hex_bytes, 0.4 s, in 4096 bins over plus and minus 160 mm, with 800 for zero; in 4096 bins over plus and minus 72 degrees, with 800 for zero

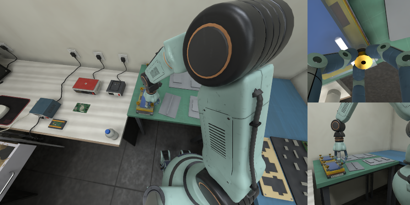R -14 612 333, 0 100 0, 40 0 -92, 16, tips 0 -10 145, 17 10 146, -17 10 146. Base. Camera 1503, 0 87 49, 100 0 0

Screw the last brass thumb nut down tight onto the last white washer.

8168157FE8007FF9AAFDE8007F480380080080080E80B7F5800800800
